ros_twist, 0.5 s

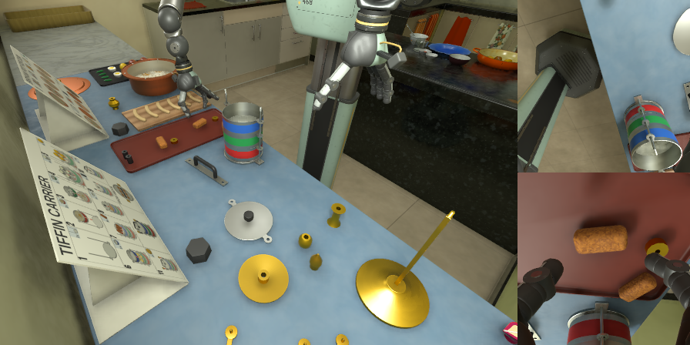R 395 -359 936, -1 20 -98, -100 0 1, 71, tips 0 -45 145, 23 103 129, 0 43 147, -23 101 131. L 449 243 1182, -1 0 -100, 83 -56 0, 126, tips 0 86 139, 23 -84 140, 0 -84 140, -23 -84 140. Base. Camera 1028 399 1456, -61 -43 -67, -59 81 2

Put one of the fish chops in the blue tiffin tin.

right_twist: {linear: {x: 0.003, y: -0.001, z: -0.075}, angular: {x: 0.00, y: 0.00, z: 0.02}}
right_gripper: {position: 0.071}
right_thumb: {thumb_x: 0.000, thumb_y: 0.000, thumb_z: 0.000}
right_index: {index_x: 0.000, index_y: 0.000, index_z: 0.000}
right_middle: {middle_x: 0.000, middle_y: 0.000, middle_z: 0.000}
right_ring: {ring_x: 0.000, ring_y: 0.000, ring_z: 0.000}
left_twist: {linear: {x: 0.000, y: 0.000, z: 0.000}, angular: {x: 0.00, y: 0.00, z: 0.00}}
left_gripper: {position: 0.126}
left_thumb: {thumb_x: 0.000, thumb_y: 0.000, thumb_z: 0.000}
left_index: {index_x: 0.000, index_y: 0.000, index_z: 0.000}
left_middle: {middle_x: 0.000, middle_y: 0.000, middle_z: 0.000}
left_ring: {ring_x: 0.000, ring_y: 0.000, ring_z: 0.000}
cmd_vel: {linear: {x: 0.000, y: 0.000}, angular: {z: 0.000}}
